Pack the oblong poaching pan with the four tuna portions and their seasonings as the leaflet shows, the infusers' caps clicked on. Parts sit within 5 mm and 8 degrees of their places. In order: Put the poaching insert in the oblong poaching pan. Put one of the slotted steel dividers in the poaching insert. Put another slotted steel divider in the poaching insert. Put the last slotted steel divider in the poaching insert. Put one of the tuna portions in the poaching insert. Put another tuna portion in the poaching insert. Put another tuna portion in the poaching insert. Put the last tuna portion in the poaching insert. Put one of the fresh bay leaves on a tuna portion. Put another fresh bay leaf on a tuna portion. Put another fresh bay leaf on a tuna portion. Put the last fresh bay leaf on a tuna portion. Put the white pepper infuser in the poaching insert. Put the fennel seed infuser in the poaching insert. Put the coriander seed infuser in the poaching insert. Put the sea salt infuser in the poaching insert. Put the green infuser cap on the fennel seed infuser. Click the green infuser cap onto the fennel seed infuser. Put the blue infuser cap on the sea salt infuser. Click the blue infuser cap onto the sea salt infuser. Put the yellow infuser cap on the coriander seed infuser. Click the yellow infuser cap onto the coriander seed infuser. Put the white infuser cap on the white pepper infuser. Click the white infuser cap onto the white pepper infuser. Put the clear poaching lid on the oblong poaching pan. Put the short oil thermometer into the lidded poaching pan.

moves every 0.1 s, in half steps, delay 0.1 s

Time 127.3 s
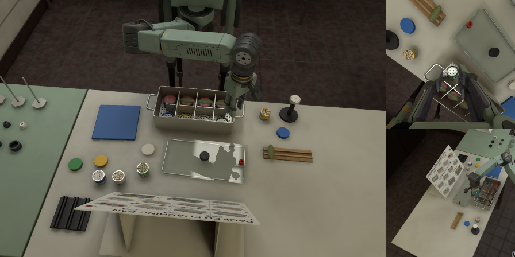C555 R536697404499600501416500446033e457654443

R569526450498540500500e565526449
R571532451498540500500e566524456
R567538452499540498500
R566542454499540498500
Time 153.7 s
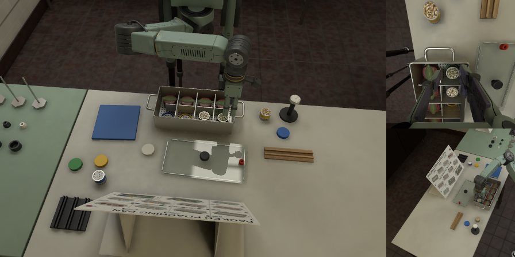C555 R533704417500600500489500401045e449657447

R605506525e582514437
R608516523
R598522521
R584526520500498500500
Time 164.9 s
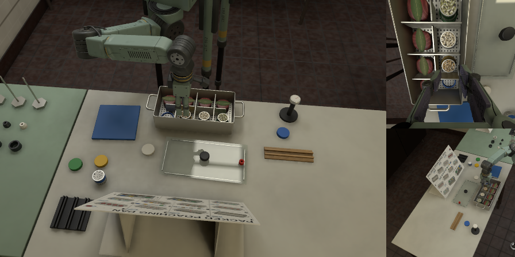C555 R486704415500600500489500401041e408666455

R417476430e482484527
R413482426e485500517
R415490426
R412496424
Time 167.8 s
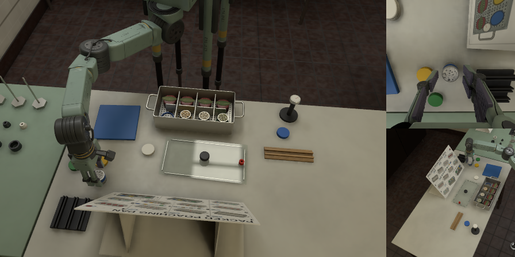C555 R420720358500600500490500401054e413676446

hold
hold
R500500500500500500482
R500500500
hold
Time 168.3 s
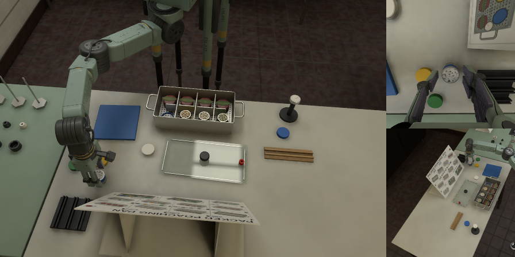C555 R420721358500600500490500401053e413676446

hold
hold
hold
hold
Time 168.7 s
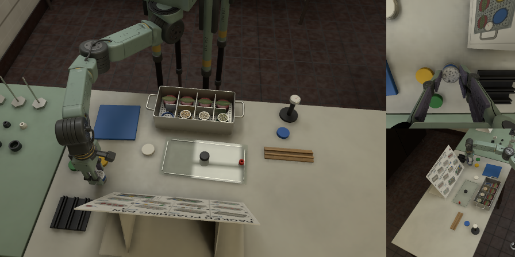C555 R420721358500600500490500401038e413676446

R500500500500500500497
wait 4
R500484502
R504466506
R517452519
R533448538
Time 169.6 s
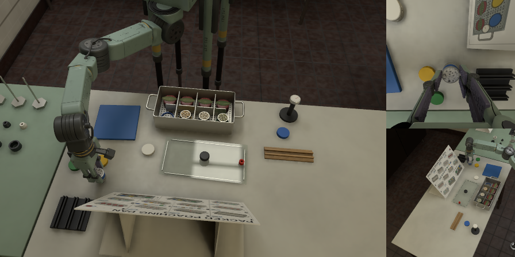C555 R421715359500600500490500401038e413673447

R548444559
R559444572
R568448579
R572452583
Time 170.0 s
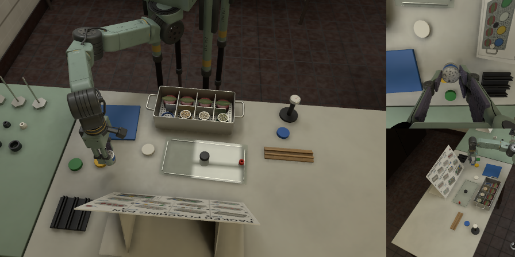C555 R432704373500600499490499401038e406667456

R574458587
R574464589
R574472589
R576476589
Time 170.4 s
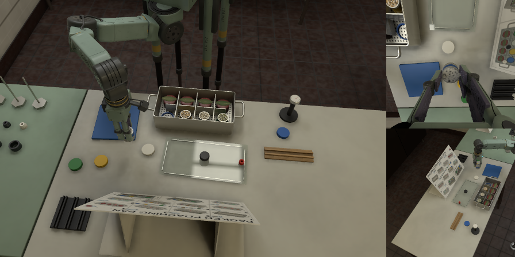C555 R446697388499600499490499401038e403663463

R577484591502502500500
R577490591
R572500585
R568504577
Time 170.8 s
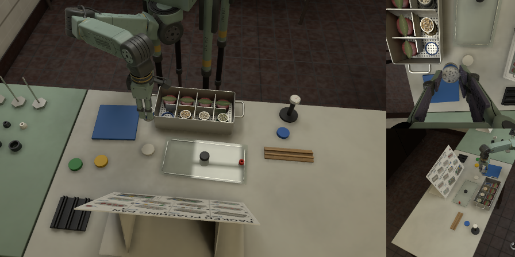C555 R463694409499600499489499401038e401658470

R557510564
R544514551
R526516532
R515516517
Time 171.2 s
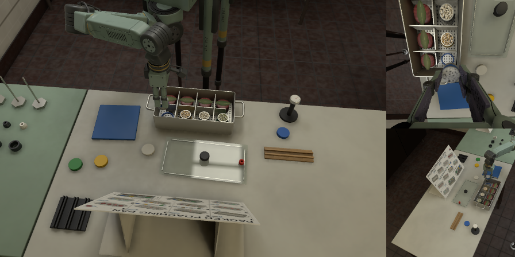C555 R472697420499600499489499401038e401656471

R506510506
hold
hold
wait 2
R502518500
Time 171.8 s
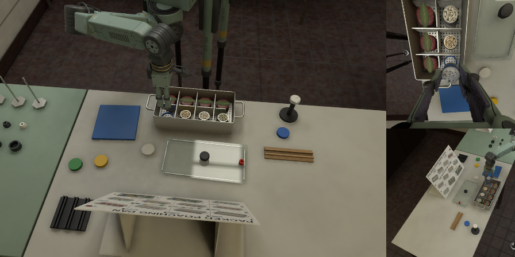C555 R473698420500600500489500401038e400657471

R502538500
R502554500
R500558500
R500558500
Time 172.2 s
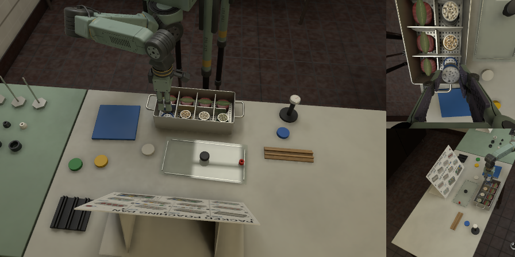C555 R473706420499600500489500401038e399661470

R500554502
R500540500
R500524500
R500510500
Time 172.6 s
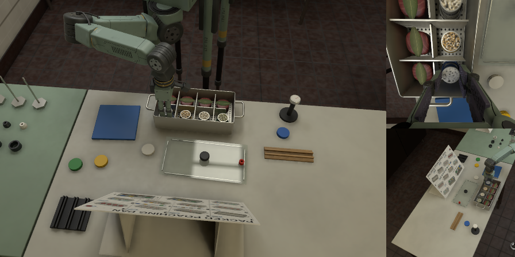C555 R473716420499600500489500401038e398664469

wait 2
R500498500500500500503
hold
R500496500
R500480500
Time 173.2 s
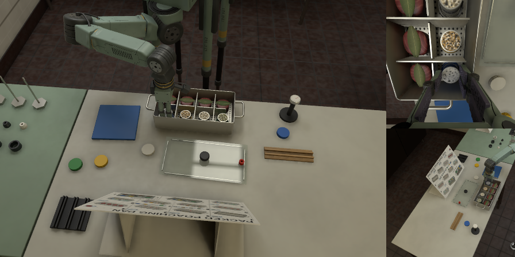C555 R473716420500600500489500401038e398664469

R500462500
R498452500
R494456496
R479462485
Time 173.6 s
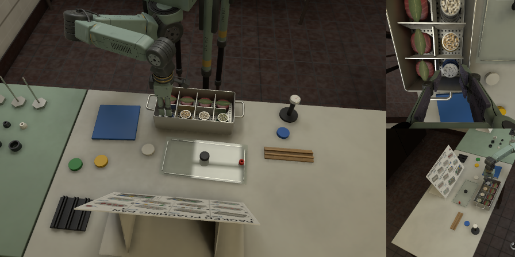C555 R473708420500600500489500401041e399661470

R458468473500500500517
R433476459
R416482448
R406486440
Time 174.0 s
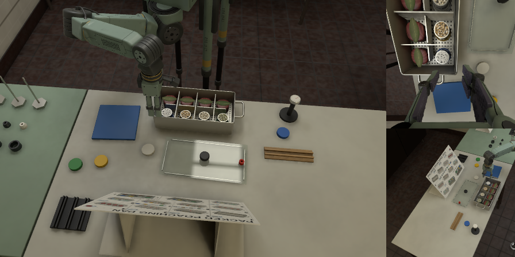C555 R460702412500600500489500401058e396662473

R402492441
R404500441
R401506439
R401512437
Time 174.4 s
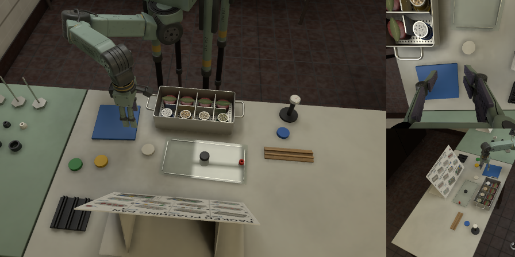C555 R441702400500600500489500401058e394665474

R401516437
R401522439
R406526440
R408532440498498500500
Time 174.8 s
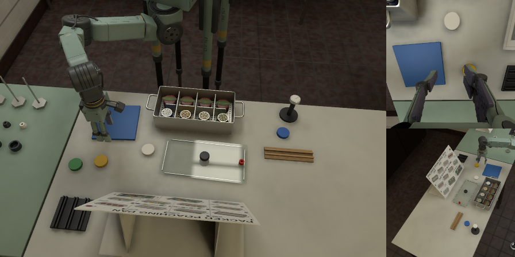C555 R420706388500600501489501401058e395669471

R408536440
R414540444
R424540451
R441538462
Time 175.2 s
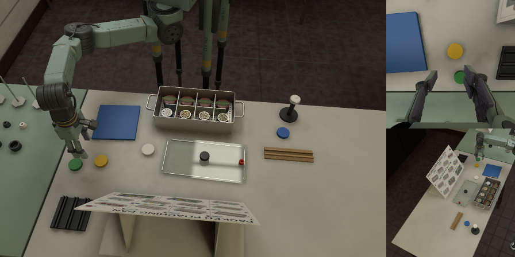C555 R403713377501600501490501401058e397674464

R454532469
R475526480
R487518489
R496510496
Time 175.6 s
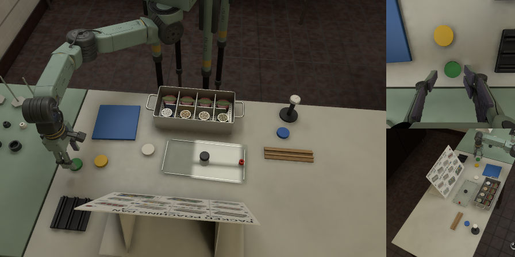C555 R396719373501600500490500401058e399677461

R498504498500500502500
hold
hold
hold
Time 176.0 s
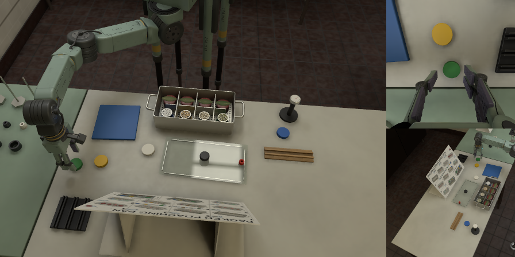C555 R396719372500600500490500401058e399677461

R498516498
R498532494
R498536496
R500526498
R500512500
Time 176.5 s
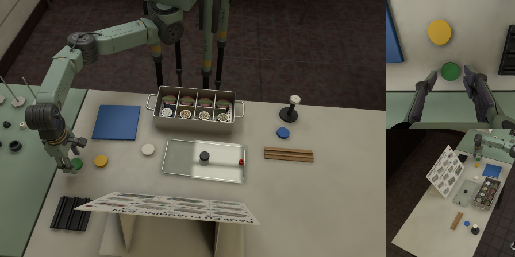C555 R395725372500600500490500401058e398680461

hold
hold
R502500500500500500485
hold
R500500500
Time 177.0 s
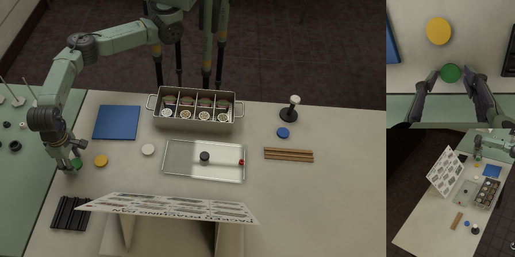C555 R396726372500600500490500401057e398680461

hold
hold
hold
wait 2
R500486500
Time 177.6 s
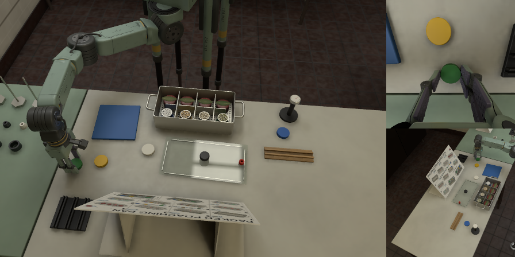C555 R395726372500600500490500401045e398680461

R504472502
R521464507
R541462513
R564462522
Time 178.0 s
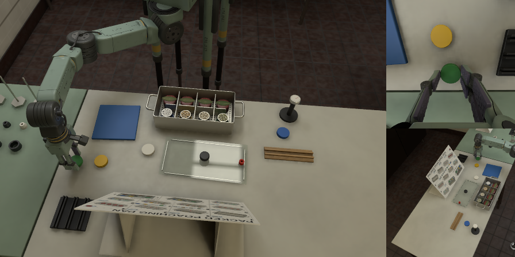C555 R400719373500600500490500401045e399677462

R582462528
R599462533
R601464535
R601468535
